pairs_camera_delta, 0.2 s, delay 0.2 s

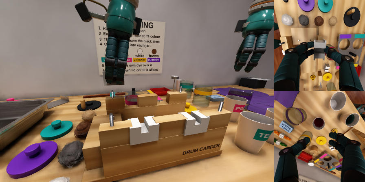R 348 -85 328, -4 93 35, -55 28 -79, 51, tips 0 -35 146, 12 34 146, -12 34 146. L -57 -39 251, -20 90 39, -16 -42 89, 21, tips 0 18 144, 12 -20 146, -12 -20 146. Base. Head -12 17. Camera 1080, 0 -96 -30

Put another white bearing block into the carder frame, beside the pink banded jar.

R: position x=+0 y=+0 z=+0 rotation rx=+0.0 ry=+0.0 rz=+0.1 grip=+1 thumb thumb_x=+0 thumb_y=+0 thumb_z=+0 index index_x=+0 index_y=+0 index_z=+0 middle middle_x=+0 middle_y=+0 middle_z=+0 | L: position x=+40 y=+21 z=+26 rotation rx=+0.5 ry=-3.3 rz=-0.9 grip=-15 thumb thumb_x=+0 thumb_y=-26 thumb_z=-12 index index_x=+0 index_y=+25 index_z=-10 middle middle_x=+0 middle_y=+25 middle_z=-11 | base forward=+0 left=+0 turn_left=+0.0
